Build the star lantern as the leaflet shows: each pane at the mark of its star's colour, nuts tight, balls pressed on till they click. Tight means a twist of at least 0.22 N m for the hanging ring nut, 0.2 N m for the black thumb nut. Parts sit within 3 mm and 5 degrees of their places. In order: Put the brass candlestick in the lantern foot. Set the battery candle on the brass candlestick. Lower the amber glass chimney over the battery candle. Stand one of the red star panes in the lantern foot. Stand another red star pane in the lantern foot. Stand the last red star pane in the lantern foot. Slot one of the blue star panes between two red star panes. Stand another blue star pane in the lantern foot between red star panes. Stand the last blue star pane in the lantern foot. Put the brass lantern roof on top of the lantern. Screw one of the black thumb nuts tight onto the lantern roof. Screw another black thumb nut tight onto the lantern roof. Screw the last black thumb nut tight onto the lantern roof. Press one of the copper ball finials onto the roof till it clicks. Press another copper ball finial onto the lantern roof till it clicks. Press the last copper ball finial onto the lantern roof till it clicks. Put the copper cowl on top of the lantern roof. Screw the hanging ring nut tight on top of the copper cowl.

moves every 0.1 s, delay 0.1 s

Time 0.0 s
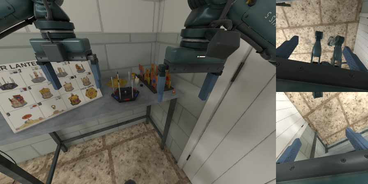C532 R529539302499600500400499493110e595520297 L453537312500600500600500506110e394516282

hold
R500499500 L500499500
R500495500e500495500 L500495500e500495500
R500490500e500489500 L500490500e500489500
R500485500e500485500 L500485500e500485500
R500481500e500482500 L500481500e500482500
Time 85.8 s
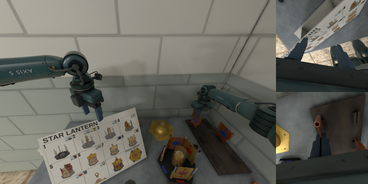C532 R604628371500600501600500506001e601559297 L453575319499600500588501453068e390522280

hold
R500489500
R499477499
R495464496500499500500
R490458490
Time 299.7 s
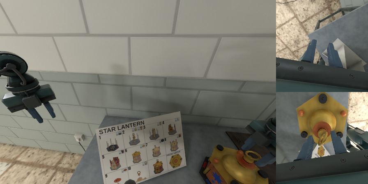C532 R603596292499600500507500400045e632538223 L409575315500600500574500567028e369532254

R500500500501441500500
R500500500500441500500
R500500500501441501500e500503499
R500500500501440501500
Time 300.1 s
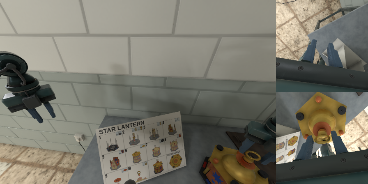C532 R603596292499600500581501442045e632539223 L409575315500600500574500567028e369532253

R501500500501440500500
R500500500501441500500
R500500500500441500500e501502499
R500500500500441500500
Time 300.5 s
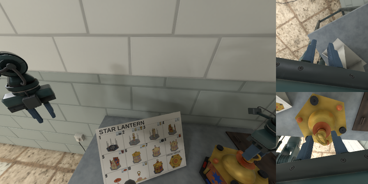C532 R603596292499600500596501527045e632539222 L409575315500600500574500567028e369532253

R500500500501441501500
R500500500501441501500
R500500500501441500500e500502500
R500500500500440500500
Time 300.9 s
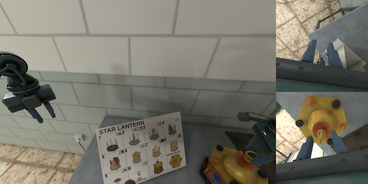C532 R604597292499600500540500592045e632539222 L409575315499600500574500567028e369532253

R500500500500441500500
R500500500500441501500
R500500500501441501500e500503499
R500500500501440500500
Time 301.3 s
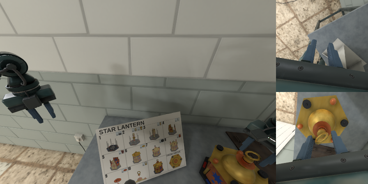C532 R603597292499600500453499589045e632540223 L409575315499600500574500567028e369532253

R500500500501441500500
R500500500500441500500
R500500500500441500500e500501502
R500500500500445500500
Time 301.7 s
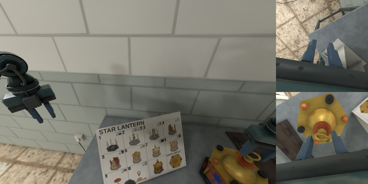C532 R603597292499600500402499520045e632540222 L409575315500600500574500567028e369532253

R500500500500465501500
R500500500500487500500
hold
R500500500500500500500
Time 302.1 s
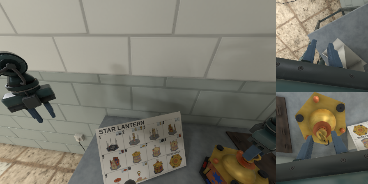C532 R603596293499600500403499478045e632540223 L409575315500600500574500567028e369532253

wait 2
R500500500500500500460
R500500500500500500460
R500500500500500500460
hold
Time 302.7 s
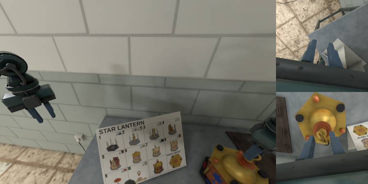C532 R603596292499600500403499478032e632540223 L409575315499600500574500567028e369532253

hold
hold
hold
hold
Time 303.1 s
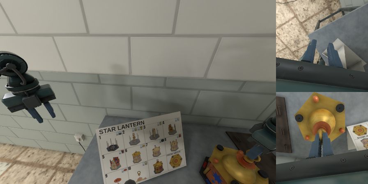C532 R603596292499600500403499478006e632540223 L409575315500600500574500567028e369532253

R501500500500504500500
R502500500500523500500
R502500500500544500500e500502498
R502500499500554500500
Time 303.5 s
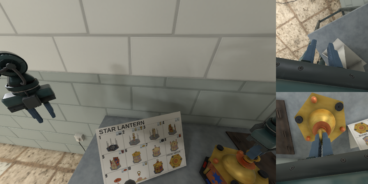C532 R603596292499600500400499491006e632540223 L409575315500600500574500567028e369532253

R502500499500556499500
R501500499500556499500
R501500499500556500500
R501500499500555500500e500502498
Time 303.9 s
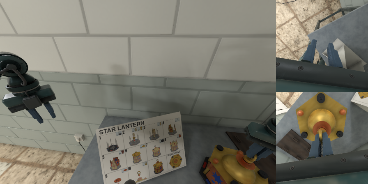C532 R604597292499600501425499567006e632540222 L409575315500600500574500567028e369532253

R500500499500555500500
R500500499500556500500
R500500499500556500500
R500500499500556500500
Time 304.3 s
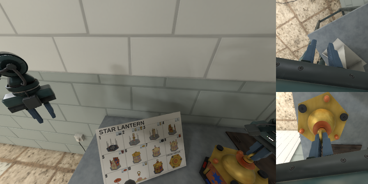C532 R604597292499600501498499600006e632540221 L409575315499600500574501567028e369532253

R499500499500556500500e500502500
R499500499499555500500
R499500499499555500500
R499500500500555500500
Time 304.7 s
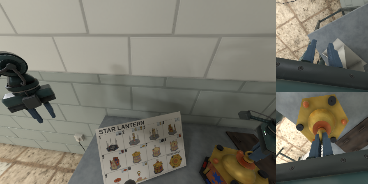C532 R603596292500600501573499568006e632539221 L409575315499600500574501567028e369532253

R499500500500556500500e500502502
R499500500500555500500
R499500501500555500500
R499500501499555500500
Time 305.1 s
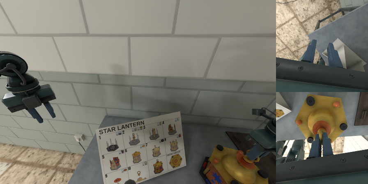C532 R603597292500600501600500493006e632540222 L409575315499600500574500567028e369532253

R499500501499556500500
R500500501500556500500e500502502
R500500501500555500500
R500500502500555500500
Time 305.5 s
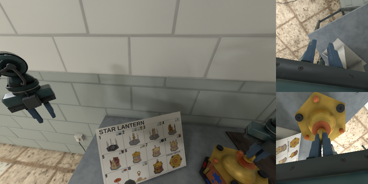C532 R603597292500600500562500421006e632539222 L409575315499600500574500567028e369532253

R501500502499555500500
R501500501499556500500e500502503
R501500501500556499500
R502500501500556499500
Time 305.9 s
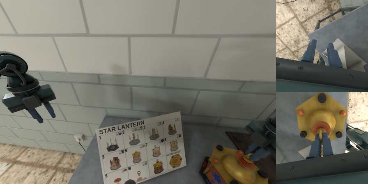C532 R603597292499600499484499401006e632539223 L409575315500600500574500567028e369532254

R502500501500551500500
R502500501500533500500
R501500500500508500539
R501500500500477500500
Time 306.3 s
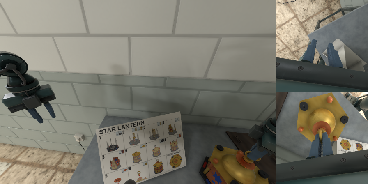C532 R603597292499600500425499434006e632539223 L409575315500600500574500567028e370532253

R501501500500453500500e501504499
R500501499501443500500
R500500499501440500500
R500500499500440500500
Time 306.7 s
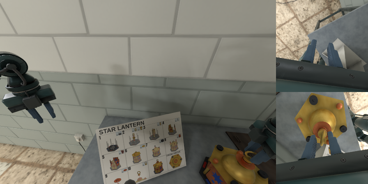C532 R603597292499600500472500404033e632540222 L409575315499600500574500567028e369532253

R500500500500440500500
R500500500501441500500e500503498
R500500500501441500500
R500500500500440500500
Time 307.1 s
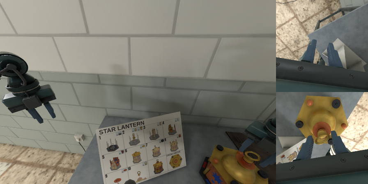C532 R603597292500600500557501418045e632539222 L409575315499600500574501567028e369532253

R500500500500441500500
R500500500500441500500
R500500500500440500500e500502501
R500500500500440500500
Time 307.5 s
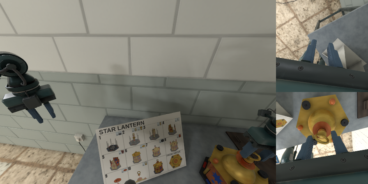C532 R603597292500600500600500492045e632539222 L409575315500600500574500567028e369532253

R500500500500441500500
R500500500500441501500e500501500
R500500500500441501500
R500500500500441500500
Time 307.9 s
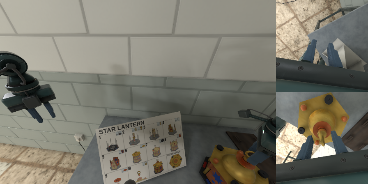C532 R603597292500600500569500573045e632539222 L409575315500600500574500567028e369532253

R500500500500441500500e501503499
R500500500500440500500
R501500500500440500500
R500500500500441500500
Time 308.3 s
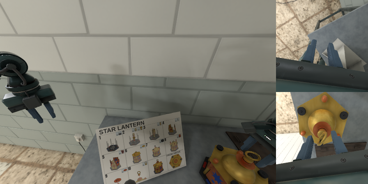C532 R603597292500600500487500599045e632540222 L409575315499600500574500567028e369532253

R500500500500441501500
R500500500500440501500e500502500
R500500500500441500500
R500500500501440500500
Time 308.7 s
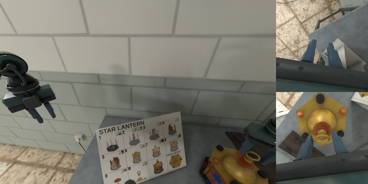C532 R603597292499600500415499552045e632540222 L409575315499600500574501567028e369532253

R500500500500444500500
R500500500500465500500
R500500500
hold
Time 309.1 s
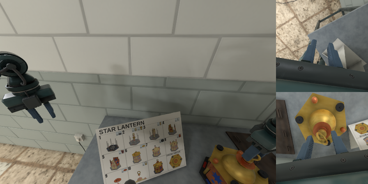C532 R603597292500600500402500481045e632540222 L409575315500600500574500567028e369532253

R500500500500500500500
hold
R500500500500500500460
R500500500500500500460
R500500500500500500461
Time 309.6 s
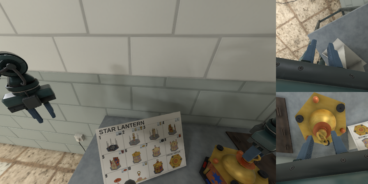C532 R603597292499600500402500479039e632539222 L409575315499600500574500567028e369532253

hold
hold
hold
hold
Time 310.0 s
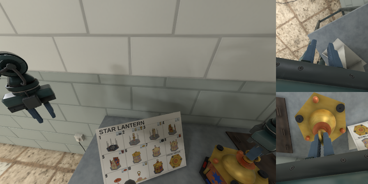C532 R603597292499600500402500479006e632539222 L409575315500600500574500567028e369532253

hold
R500500500500504500500e500503501
R500500500500523500500e500504501
R500500500500544500500
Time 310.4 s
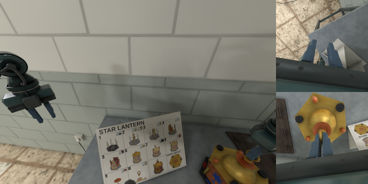C532 R603597292499600500401500486006e632540222 L409575315500600500574500567028e369532253

R500500500500553499500
R500500500499555499500
R500500500500555500500
R499500500500555500500e500502501
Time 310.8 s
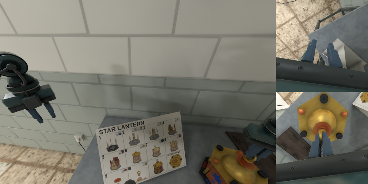C532 R603597292500600500420500560006e632540223 L409575315499600500574500567028e369532253

R499500500500555500500
R499500500500556500500
R499500500500556500500
R499500501500555500500e500502502
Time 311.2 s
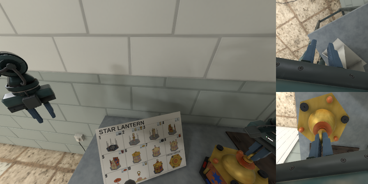C532 R603597292500600500490500600006e632540223 L409575315499600500574500567028e369532253

R499500501500555500500
R499500501500555500500
R499500501500555500500
R499500501499555499500
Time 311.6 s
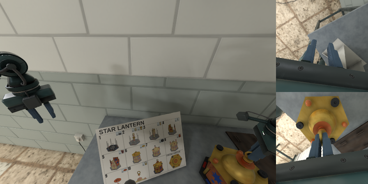C532 R603597292499600500566500575006e632540223 L409575315499600500574500567028e369532254

R500500501499555499500e501502501
R500500502500555500500
R500500502500555500500
R500500502500555499500
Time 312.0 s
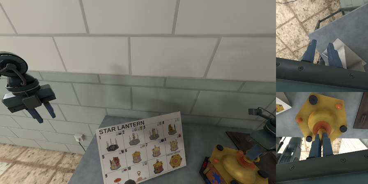C532 R603597292499600500600501503006e632540223 L409575315500600500574500567028e369532254

R500500502500556499500e501501499
R500500502500555500500
R501500502500555500500
R501500501500555500500
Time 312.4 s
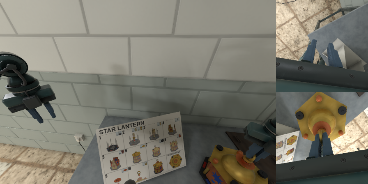C532 R603597292499600500569501428006e632540223 L409575315499600500574500567028e369532254

R501500501500555499500e500501500
R501500501500555499500
R501500501500556500500
R501500501500556500500
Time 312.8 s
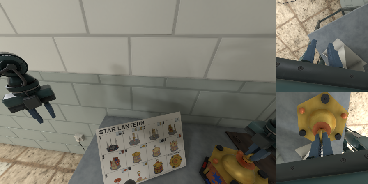C532 R603597292499600500494500400006e632539222 L409575315500600500574500567028e369532253

R501500500500555500500e499502501
R501500500499551500500
R501500500499533500500
R501500500500508499539
